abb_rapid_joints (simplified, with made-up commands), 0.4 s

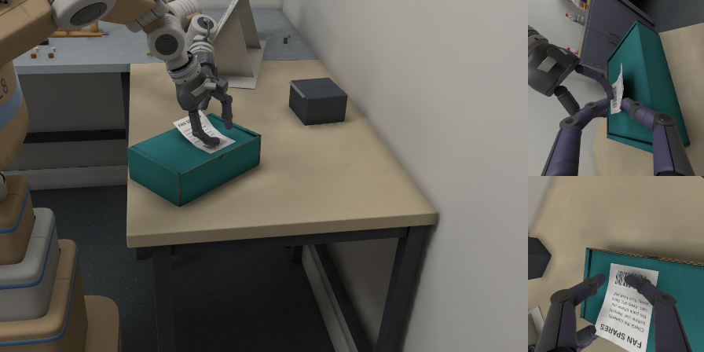R joints 127 1 -122 89 -51 7 -42, 520 -57 94, 45 12 -89, -64 -65 -41, 28, tips 0 -23 146, 0 21 147. L joints 96 28 -106 77 -15 44 94, 485 15 113, -7 -91 -40, -33 40 -85, 15, tips 0 16 145, 0 -16 146. Torso joints 373. Base. Camera 408 -1116 636, 16 84 -52, 99 -16 5
T_ROB_R: MoveAbsJ [126.9,1.3,-121.8,89.3,-51.3,6.7,-42.3], v10, fine, tool0;
T_ROB_R: g_MoveTo 28.2;
T_ROB_R: Set_thumb [0.0,-23.3,146.0];
T_ROB_R: Set_index [0.0,21.5,146.5];
T_ROB_L: MoveAbsJ [96.0,28.5,-105.6,76.5,-14.6,43.8,94.4], v10, fine, tool0;
T_ROB_L: g_MoveTo 15.5;
T_ROB_L: Set_thumb [0.0,15.9,145.4];
T_ROB_L: Set_index [0.0,-16.2,146.2];
Set_torso [372.8];
Set_base [0.0,0.0,0.0];

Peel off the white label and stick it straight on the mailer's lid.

T_ROB_R: MoveAbsJ [126.2,1.3,-122.1,89.4,-50.9,6.2,-42.3], v10, fine, tool0;
T_ROB_R: g_MoveTo 52.5;
T_ROB_R: Set_thumb [0.0,-23.4,146.0];
T_ROB_R: Set_index [0.0,45.0,150.0];
T_ROB_L: MoveAbsJ [96.1,28.4,-105.6,76.4,-14.6,43.9,94.4], v10, fine, tool0;
T_ROB_L: g_MoveTo 16.4;
T_ROB_L: Set_thumb [0.0,16.9,146.3];
T_ROB_L: Set_index [0.0,-16.3,146.2];
